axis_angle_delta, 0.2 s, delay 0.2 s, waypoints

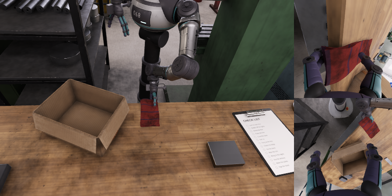R 275 18 1198, 0 0 -100, 0 100 0, 83, tips 0 -50 96, 8 49 97, -8 49 97. L 230 207 859, 49 50 -72, 50 51 69, 57, tips 0 36 96, 8 -34 97, -8 -31 97. Camera 742 534 1522, -56 -41 -72, -64 77 7

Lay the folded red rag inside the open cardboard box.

right position: 0.0 0.0 0.0
left position: -0.3 -0.3 0.4; rotation: -0.71 -0.69 0.14 0.1; gripper: 4.5; thumb: 0.0 -0.6 0.0; index: 0.0 0.7 0.0; middle: 0.0 0.8 0.0
